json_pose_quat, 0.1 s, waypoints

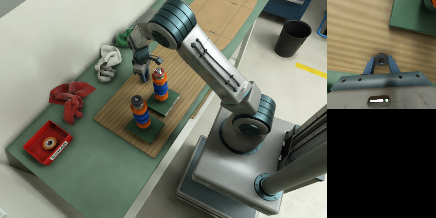R 557 -124 848, -1 1 -100, -13 99 1, 37. Base. Camera 142 404 1693, 26 -42 -87, -89 -44 -6
{"arm": {"position": [0.557, -0.124, 0.848], "rotation": [0.002, 0.067, -0.998, -0.006], "gripper": 0.037}, "base": [0.000, 0.000, 0.000]}

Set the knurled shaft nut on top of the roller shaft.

{"arm": {"position": [0.555, -0.122, 0.882], "rotation": [-0.001, 0.067, -0.998, -0.006], "gripper": 0.027}, "base": [0.000, 0.000, 0.001]}
